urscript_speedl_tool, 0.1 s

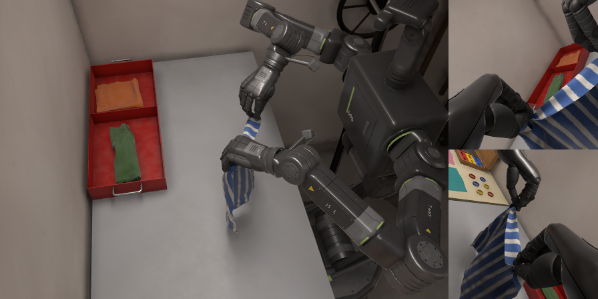R 91 885 817, -13 98 -16, -62 -21 -75, 0, tips 14 41 124, 21 49 125, 3 47 126, -13 47 122, -28 49 109. L 28 885 660, -34 91 23, 75 41 -51, 0, tips 13 -46 122, 22 -51 126, 2 -50 127, -13 -47 121, -28 -49 109. Base. Camera 1234, 0 79 62, 100 0 0

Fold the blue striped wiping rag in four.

speedl(in_tool([-0.002, 0.004, 0.002, 0.00, 0.00, 0.00]), a=5) # right
rq_move(255) # right
set_thumb([0.000, 0.000, 0.000]) # right
set_index([0.000, 0.000, 0.000]) # right
set_middle([0.000, 0.000, 0.000]) # right
set_ring([0.000, 0.000, 0.000]) # right
set_little([0.000, 0.000, 0.000]) # right
speedl(in_tool([-0.004, -0.001, 0.003, 0.00, 0.00, 0.00]), a=5) # left
rq_move(255) # left
set_thumb([0.000, 0.000, 0.000]) # left
set_index([0.000, 0.000, 0.000]) # left
set_middle([0.000, 0.000, 0.000]) # left
set_ring([0.000, 0.000, 0.000]) # left
set_little([0.000, 0.000, 0.000]) # left
set_base([0.000, 0.000, 0.00])
